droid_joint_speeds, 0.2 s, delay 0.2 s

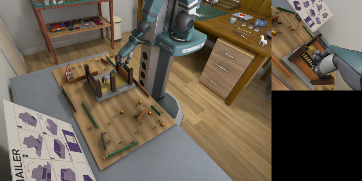R joints 95 12 145 -17 -10, 34 -397 115, -11 -3 -99, 5 -100 3, 0, tips 15 39 124, 23 55 125, 5 54 125. Torso joints 607. Base. Camera 669 -788 653, -56 43 -70, 56 82 6

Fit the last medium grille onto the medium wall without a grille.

[0.00, 0.01, 0.00, -0.01, 0.00, 1.00, -0.007, -0.066, 0.028, 0.007, 0.041, 0.016, 0.000, 0.036, 0.019, 0.000, 0.000, 0.000, 0.00]
